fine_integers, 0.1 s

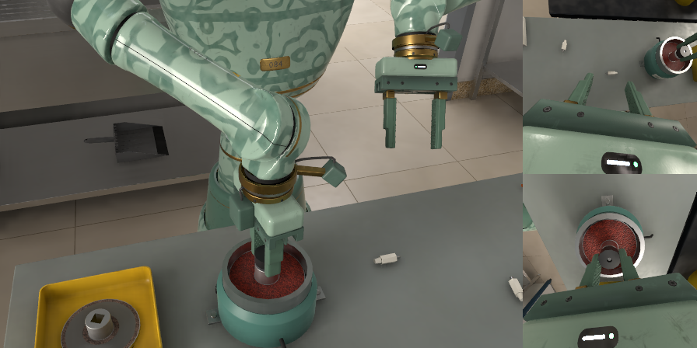R 544 -131 106, -1 0 -100, 99 16 -1, 32. L 452 125 194, 56 -17 -81, -27 -96 2, 58. Camera 1012 -268 620, -77 21 -61, 26 96 1
54375,-13075,10640,-20322,-23918,118,3239,45228,12455,19361,28720,-3864,9277,5790

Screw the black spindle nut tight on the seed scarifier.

54544,-12721,10607,-25661,-18172,49,2244,45277,12560,19333,28715,-3851,9274,5790
